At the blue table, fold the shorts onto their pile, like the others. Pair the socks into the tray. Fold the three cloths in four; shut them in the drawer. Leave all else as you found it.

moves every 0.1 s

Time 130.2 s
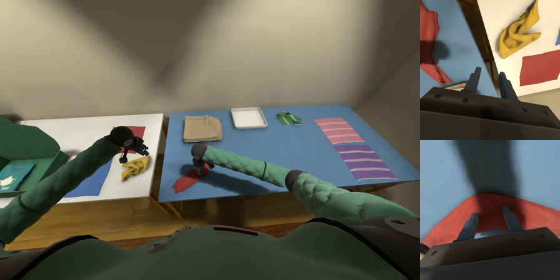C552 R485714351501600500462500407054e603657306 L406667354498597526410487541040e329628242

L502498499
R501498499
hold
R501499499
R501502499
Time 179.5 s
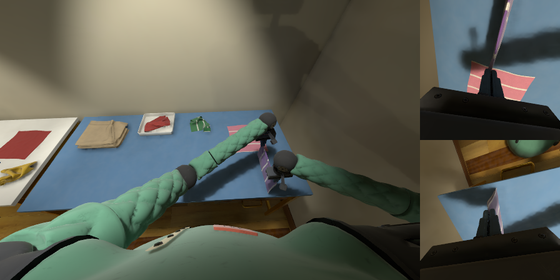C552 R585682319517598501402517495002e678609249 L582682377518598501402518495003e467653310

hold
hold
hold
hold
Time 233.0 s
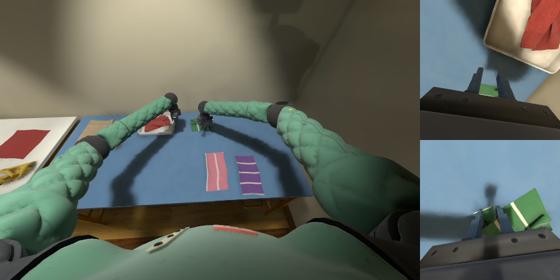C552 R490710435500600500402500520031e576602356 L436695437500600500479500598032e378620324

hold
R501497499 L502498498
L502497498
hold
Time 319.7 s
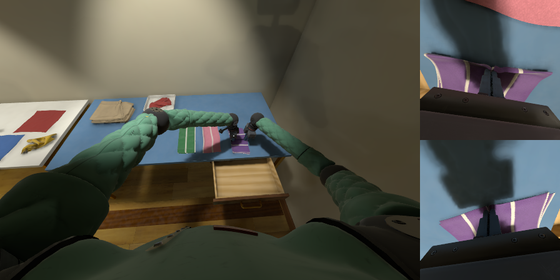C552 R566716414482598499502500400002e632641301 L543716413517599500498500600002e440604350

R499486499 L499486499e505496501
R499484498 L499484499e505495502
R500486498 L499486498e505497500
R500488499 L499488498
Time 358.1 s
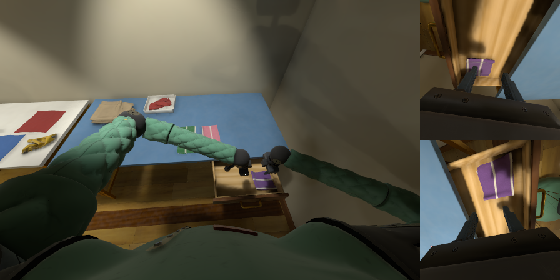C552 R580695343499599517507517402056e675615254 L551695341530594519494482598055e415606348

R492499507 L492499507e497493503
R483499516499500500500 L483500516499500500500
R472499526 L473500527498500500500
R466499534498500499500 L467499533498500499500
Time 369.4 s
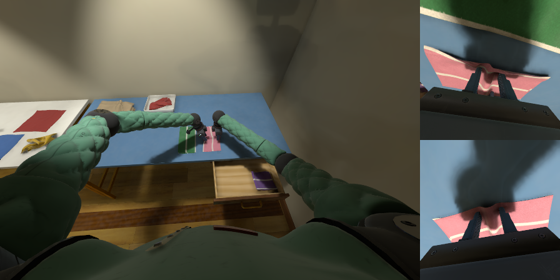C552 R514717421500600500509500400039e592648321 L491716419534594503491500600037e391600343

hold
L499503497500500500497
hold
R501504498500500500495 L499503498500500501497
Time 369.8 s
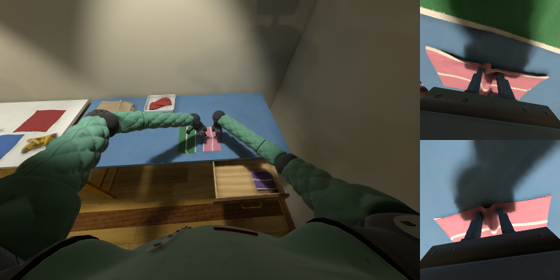C552 R514717421500600500509500400034e592648321 L491716419535594503491500600032e391600342

hold
R501503498500500500497 L500503498500500500497
hold
R500504499500500500497 L500503498500500500496
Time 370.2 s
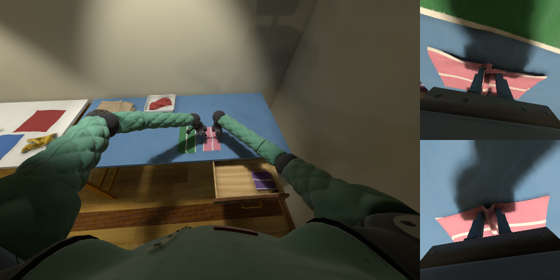C552 R514717421500600500509500400023e592648321 L491716419535594503491500600023e391600342

hold
R501503498500500500497
hold
R501504498500500500496 L500503498500500501494
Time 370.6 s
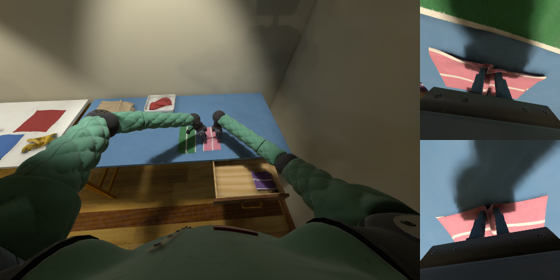C552 R514717421499600500509500400017e592648321 L491716419535594503491500600018e391600342

hold
hold
hold
R501503498500500499494 L499502498500500500494
hold
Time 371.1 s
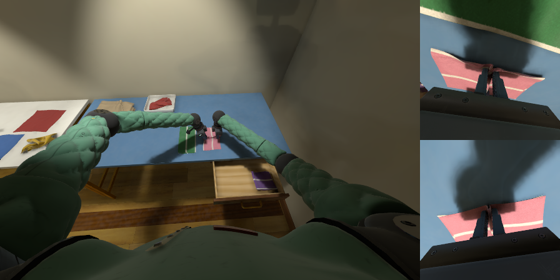C552 R514717421500600500509500400011e592648321 L491716419534594503491500600013e391600343

hold
hold
R501503498500500500497 L500503498500500501496
R501504498500500500497
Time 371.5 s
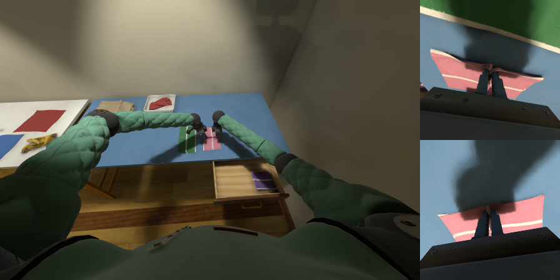C552 R514717421500600501509501400007e592648321 L491716419534594503491500600010e391600343

R501504499499500500497
hold
R501503498500500500500 L499503498500500500495
L499503498500500500495
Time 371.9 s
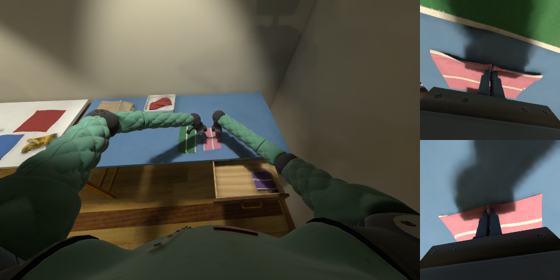C552 R514717421500600500509500400004e592648321 L491716419534594504491500600004e391600343

L499503497
R501504498500500500490
hold
L499503497499500501490
hold
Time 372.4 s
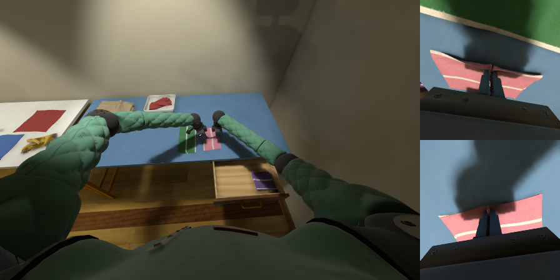C552 R513717421499600500509500400003e592648321 L491716419534594504491500600004e391600343

hold
hold
hold
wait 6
R501496498 L499496498e506501502
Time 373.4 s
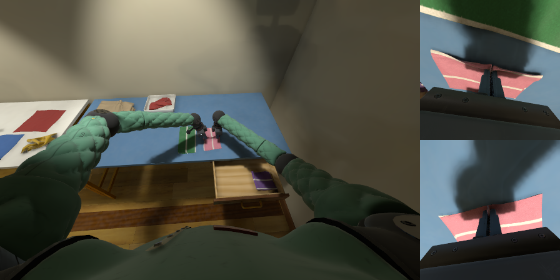C552 R513717421499600500509500400003e592648321 L491716419534594503491500600004e391600343

R501488498 L499488498e503496503
R501476499 L499477498e499491503
R500466499 L499468498e496487503
R500462498 L500464498e496486503
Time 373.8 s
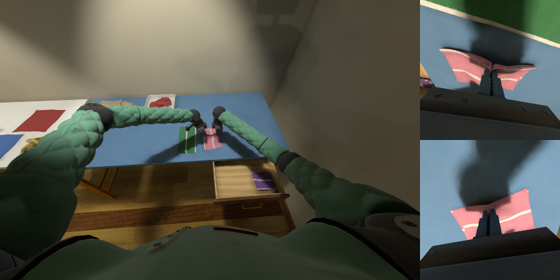C552 R513706420499600500509500400003e595646321 L491706417534594503490500600004e388594342

R501463497 L501464497e497487503
R504466495 L503466495501501500500e498487503
R507468492 L507468493e500487504
R513474486501501500500 L513475486501501501500
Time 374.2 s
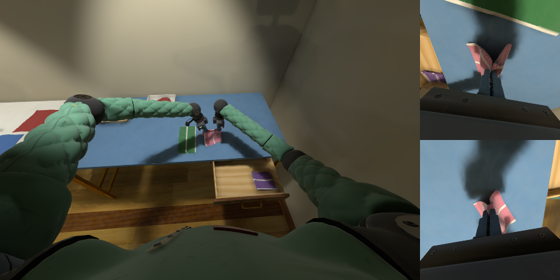C552 R516692418499600501509501400003e599643322 L493692416534594504491499600004e384585344

R519482480502501500500 L518482480
R523487476502501500500 L522487476502501502500
R523490475502501500500 L523489476503501502500
R523491475502501500500 L523490476e512496506
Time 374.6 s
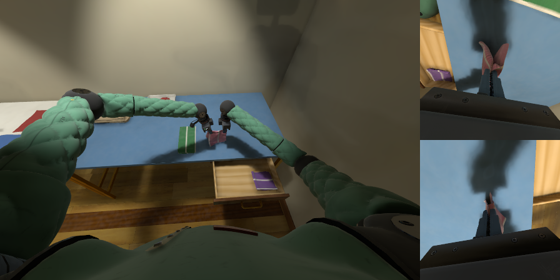C552 R525687408499600504508504400003e611644315 L502687406532595507492496600004e384580346

R523492474502501500500 L522491475502501501500
R523492475502500500500 L522492475502501501500
R522494475502500500500 L522494475502500501500
R523496474502501500500 L523496474503500501500
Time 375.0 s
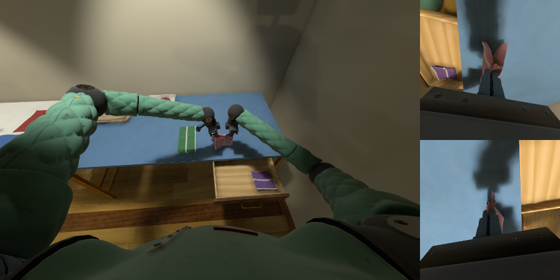C552 R535684397499600508507508401003e624644306 L512684396530595509493493599004e388578348

R523498474502501500500 L522498474e517503506
R523499474502500500500 L522499474502500501500
R523499474503500500500 L522500473503500501500
R522500474503500500500 L522500473
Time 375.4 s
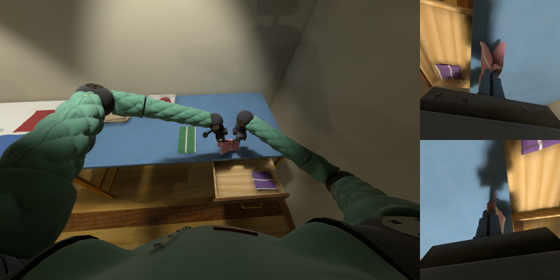C552 R545684387499599512506512401003e636642295 L522684385529595513493489599004e394578351

R522500474502500500500 L522500474502500500500
R523500475502500500500e521495476 L522500474503500500500
R523500474502500500500 L522500473503500501500
R522501473502500500500 L522500474502501501500e523506505
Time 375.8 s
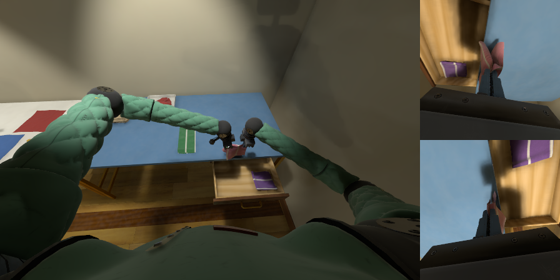C552 R555685376498599515507515401003e647639284 L532685374529594516493485599004e400582352

R522502474503500500500 L522502474502501501500
R521509477503500500500 L520509476503500500500
R518516479 L517517477503500500500
R512523483502500500500 L511523483503500500500
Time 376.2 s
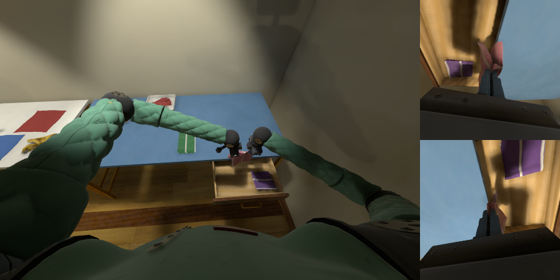C552 R563690367498598518507518402003e656635273 L540690365528594519494482598004e408587353

R508527487503500500500 L507527487502500500500
R505524491 L505524491502500500500e514518497
R504516494 L503517494
R502508496501500499500 L501508496
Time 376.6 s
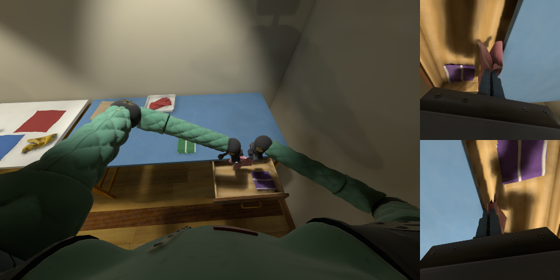C552 R565700364498598520507520402003e658635267 L543700362528594521494480598004e412595351

hold
hold
hold
hold
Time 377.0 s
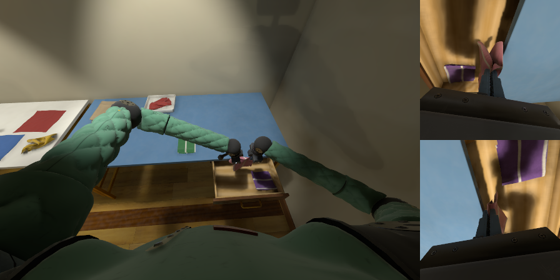C552 R565700363499598521507521402003e658635267 L543700362528594521494480598004e412596351

hold
hold
R499498499 L498498498
hold
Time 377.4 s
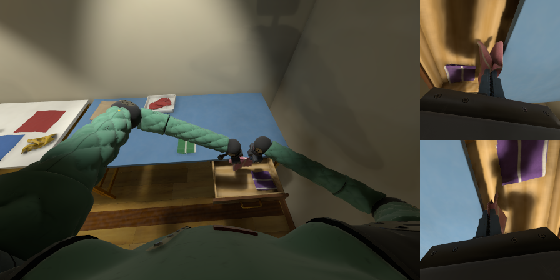C552 R565700363499598521507521402003e658635267 L542700362528594521494480598004e412596351

hold
hold
hold
R500502500503500500500 L499502500503500500500
R501506501506500501500 L500506502506500501500
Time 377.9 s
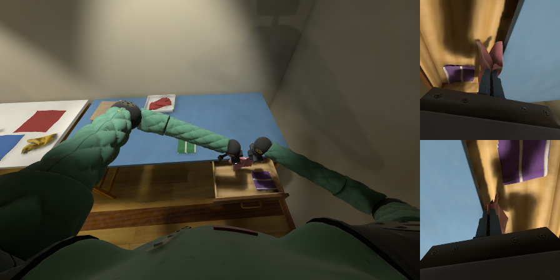C552 R565701364498597523507523403003e658635266 L542701362528593524494477597004e412596351

R502511502509500501500 L501511503509500501500
R503514504512500501500 L502514505512500501500
R501515506513500501500 L500516506513500501500
R500515507512500500500 L499515506513500501500
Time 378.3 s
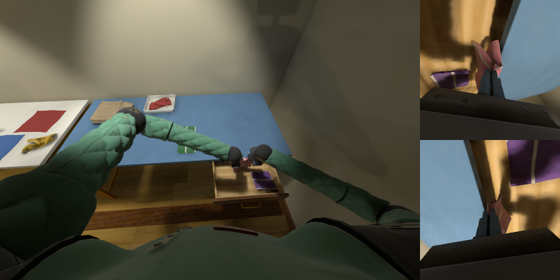C552 R566707366497592538506538408003e659636261 L543708365527588538495462592004e415602349

R499512506510500500500 L499512505511500500500e508514495
R499508504508500500500 L498508504508499500500e508509497
R499504501 L498503502
R499501499502500500500
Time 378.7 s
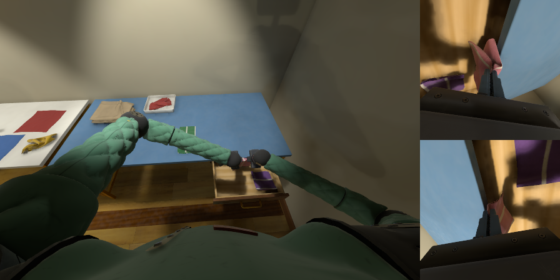C552 R566711368497589546506546412003e658639257 L543711367526585546494453588004e417607348

hold
hold
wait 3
R500501496 L499502496
R501505491 L499506491
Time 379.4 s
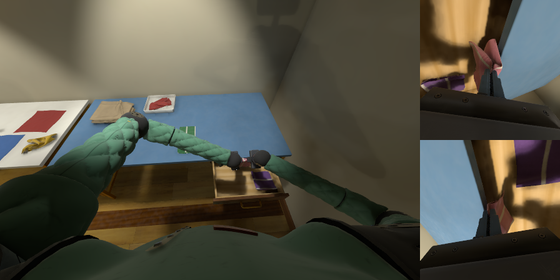C552 R566712367496588547506547412003e658639257 L543712366526585546494454588004e417607347

R501509485 L500509485
R501510481 L500510481
R501511479 L500510479
R501510478 L500510478
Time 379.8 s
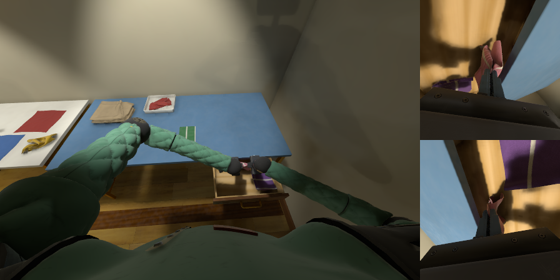C552 R567717360496588547506547412003e659638252 L544717358526585546494454588004e417613345

R501510478 L500510478e507511495
R501510478 L500511478
R501511478 L500511478
R500511478 L500511477
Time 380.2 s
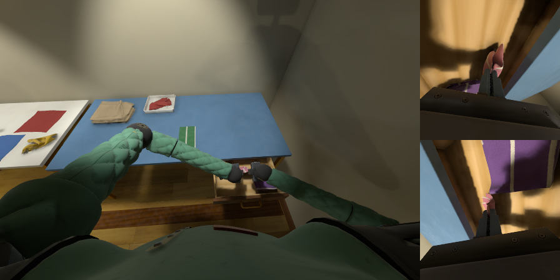C552 R567722351496588547506547412003e660638246 L544722349526585546494454588004e419618342

R501510477 L500510477
R501510478 L500510478e507511495
R501511478 L500510479
R501511478 L501510478
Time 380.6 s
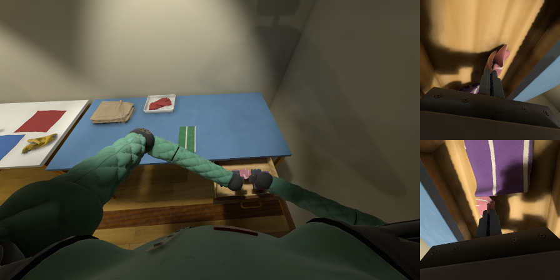C552 R568727342496588547506547412003e661637241 L545727340526585546494454588004e420623340

R501510478 L501511478
R501510479 L500510479
R501508483 L500508483e506508495
R500506487 L500505487
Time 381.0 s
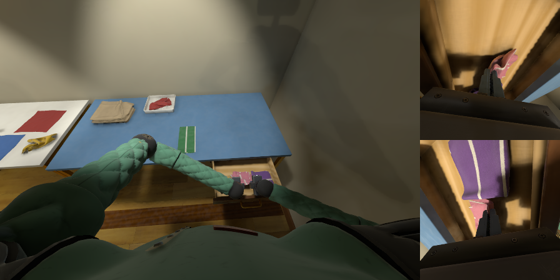C552 R568731334496588547506547412003e662637236 L546731333526585546494453588004e422629336

R500502493 L499502493
hold
hold
hold
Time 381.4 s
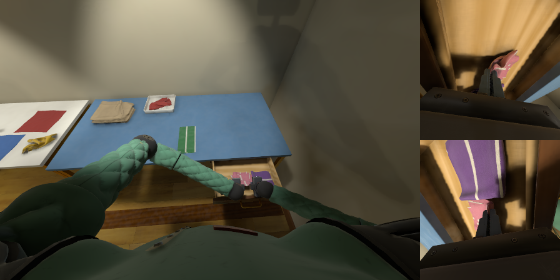C552 R568732333496588547506547412003e662637235 L545732332526585546494454588004e422630336

R500498499500501500510 L499498499501500500510
R500498498500501500519 L499498498501500500519
R500498497 L499498497
R500498497501500500527 L499498497500500500529
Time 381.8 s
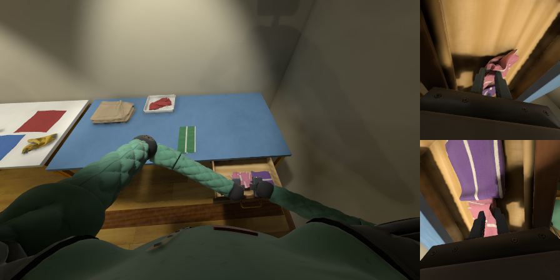C552 R569731333497588547506547412033e662637235 L545732331526584547494453588033e422630336

R499498497 L499498497
R499498496500500500508 L499498497500500500507
L499498497
hold
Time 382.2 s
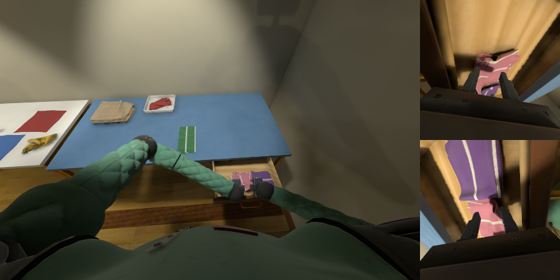C552 R569731332497588547505547412044e662636234 L545731330526584547494453588044e422630336

hold
R499498498
hold
hold
hold
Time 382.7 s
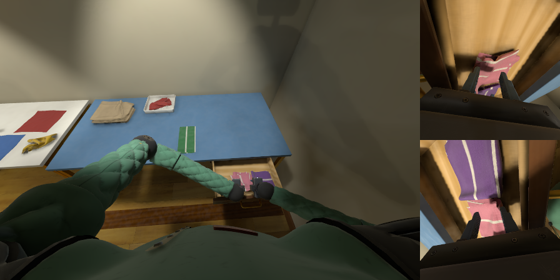C552 R568731332497588547505547412044e662636234 L545731330526584547494453588044e422630336

hold
hold
hold
R500493493 L500492492
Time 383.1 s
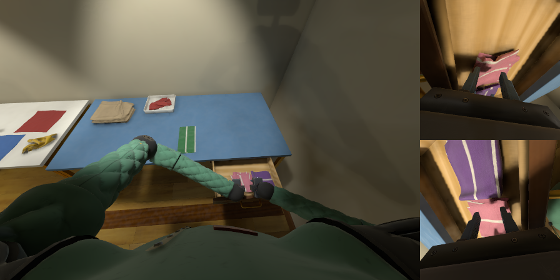C552 R568731331497588547505547412044e662636234 L545731330526584547494453588044e422630336

R499485487 L499484485
R495473485497500499500 L493472484497500500500e492487508
R490465489494500499500 L485463490493500500500e483477513
R485461496492499500500 L479459497491500500500e474470515
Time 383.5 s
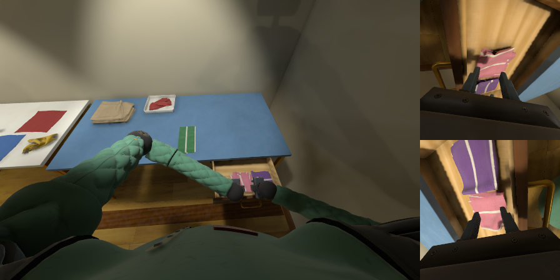C552 R566719327497591542506542409044e665632235 L541719325526587541494459591044e417625339

R481463503491499500503 L474463503491500500504e470469513
R477467509491500501500 L470468509491500501500e468467512
R473471513491500502505 L466472514492499501507e467466511
R469474515492499503500 L464475517493499502500
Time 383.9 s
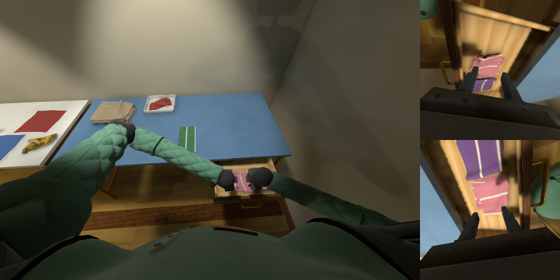C552 R556706331495596529506529405051e663635244 L528706329525592530494471595051e403611343

R468477517493499503504 L463478517493499503504
R468479518493499503500 L463479517493499503500
R469479518493499503500 L463480517493499503500e470465503
R474482515495499503500 L469482514495500502500e476469502
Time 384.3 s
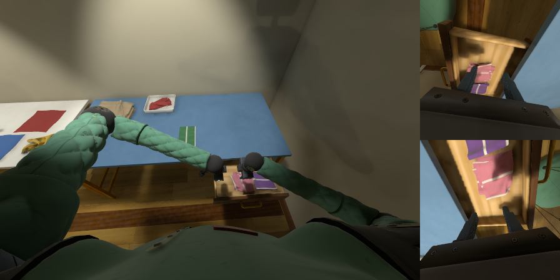C552 R544698338490598520506521402055e654644256 L515698336521595522493479598055e389597344

R482487510497499502500 L479488510496500501500
R491492505498499501500 L489493504
L496497500
hold
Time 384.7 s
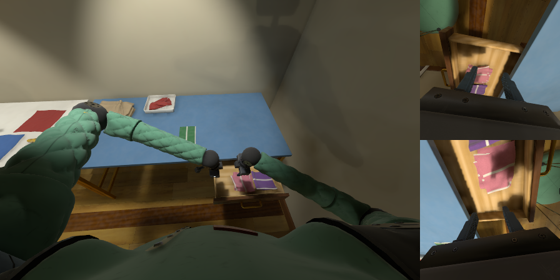C552 R540695341488598516507517402055e651646261 L509695339520596518494483598055e384592344

hold
R498500500500504500500 L492498504500500501500
R498502500500508500500 L484498510499500502500
R498504501500512501500 L475497516498499503500
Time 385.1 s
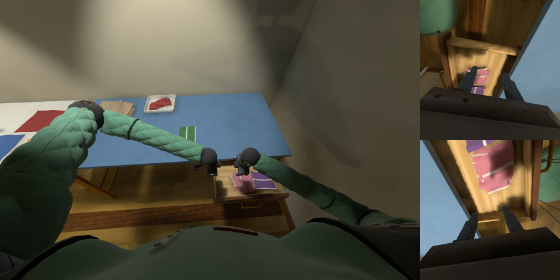C552 R540696341489598517499517401055e649648260 L505695342518597517494484598055e382590344

R498504501500515501496e487514492 L469497520497499503500
R498505501500516500500 L466497522497500503500
R498505501500517500500 L466496522497500503500e484477498
R499505502500517501500 L468496521497499504500
